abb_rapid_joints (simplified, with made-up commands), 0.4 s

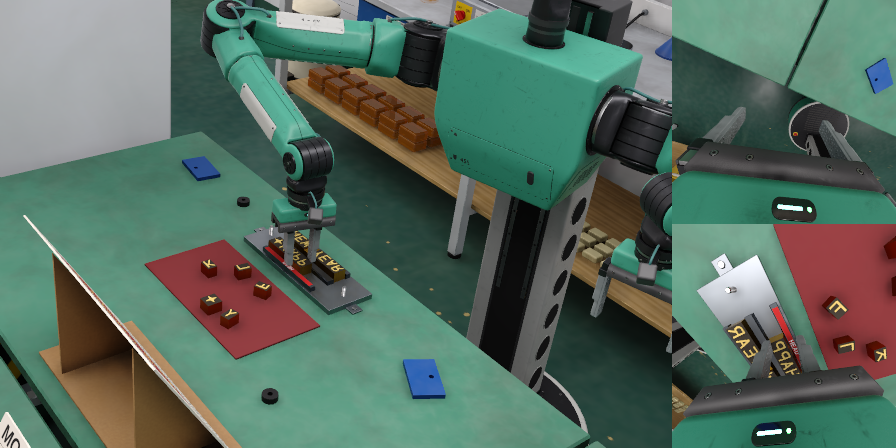R joints 98 48 -113 121 -95 72 11, 479 -204 57, 0 1 -100, 88 -48 0, 36. L joints 113 78 -100 116 -81 98 -141, 467 424 234, 0 0 -100, 0 -100 0, 110. Torso joints 590. Base. Camera 1671 721 1055, -70 -50 -52, -62 78 9
T_ROB_R: MoveAbsJ [97.9,48.0,-113.4,120.6,-94.5,71.9,10.9], v10, fine, tool0;
T_ROB_R: g_MoveTo 36.3;
T_ROB_L: MoveAbsJ [112.5,77.9,-100.4,116.4,-80.6,98.3,-141.2], v10, fine, tool0;
T_ROB_L: g_MoveTo 110.0;
Set_torso [589.9];
Set_base [0.0,0.0,0.0];

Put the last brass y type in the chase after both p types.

T_ROB_R: MoveAbsJ [97.5,44.2,-111.7,109.2,-89.9,72.2,49.7], v200, fine, tool0;
T_ROB_L: MoveAbsJ [112.8,77.8,-100.0,116.3,-80.2,98.8,-141.1], v10, fine, tool0;
Set_torso [585.6];
Set_base [0.1,0.1,0.0];
